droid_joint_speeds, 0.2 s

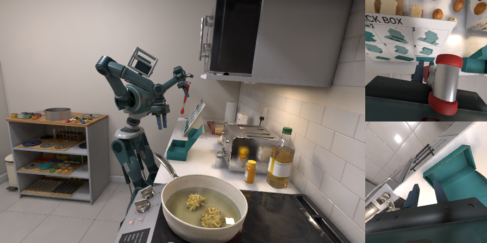R joints 0 132 -5 119 -60 59 -142, 376 -389 179, 17 -4 -98, 26 97 0, 36. L joints 132 36 -92 116 -73 93 83, 387 106 312, 41 2 -91, 5 -100 0, 13. Torso joints 424. Base. Camera 743 -1353 470, -25 94 -24, 96 27 6

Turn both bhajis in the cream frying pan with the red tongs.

[0.00, 0.01, 0.01, 0.01, 0.00, 0.00, 0.02, 0.68, -0.01, -0.37, 0.03, -0.22, -0.05, -0.05, 0.09, 0.92, 0.001, 0.000, 0.000, 0.00]
